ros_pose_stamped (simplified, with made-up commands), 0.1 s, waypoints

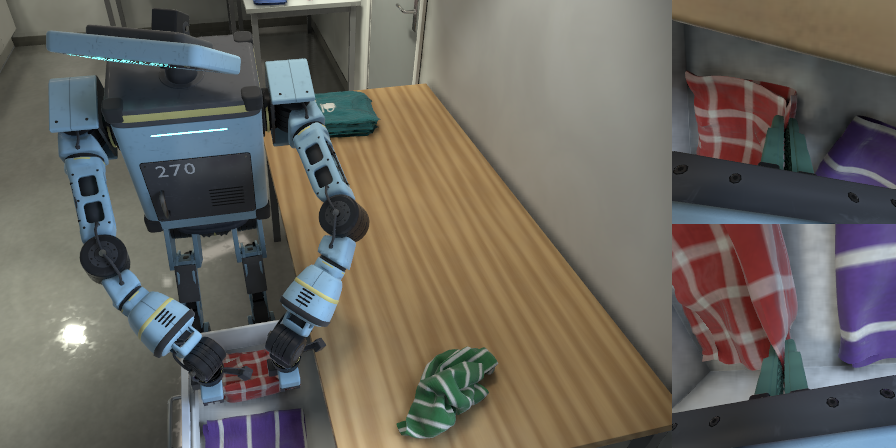R 451 -24 692, -23 -1 -97, 97 2 -23, 4. L 451 154 698, -23 -1 -97, 97 3 -23, 4. Base. Camera 1283 109 1893, -75 15 -64, 20 98 0
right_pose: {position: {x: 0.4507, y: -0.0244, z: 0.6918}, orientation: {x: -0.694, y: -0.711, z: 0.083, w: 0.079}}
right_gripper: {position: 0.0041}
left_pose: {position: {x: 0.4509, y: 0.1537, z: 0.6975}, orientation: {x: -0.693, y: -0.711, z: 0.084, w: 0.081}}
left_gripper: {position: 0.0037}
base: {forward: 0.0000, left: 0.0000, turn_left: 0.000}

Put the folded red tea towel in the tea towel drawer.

right_pose: {position: {x: 0.4548, y: -0.0243, z: 0.6848}, orientation: {x: -0.695, y: -0.710, z: 0.082, w: 0.077}}
right_gripper: {position: 0.0000}
left_pose: {position: {x: 0.4560, y: 0.1536, z: 0.6905}, orientation: {x: -0.694, y: -0.710, z: 0.084, w: 0.083}}
left_gripper: {position: 0.0064}
base: {forward: -0.0005, left: -0.0006, turn_left: 0.000}
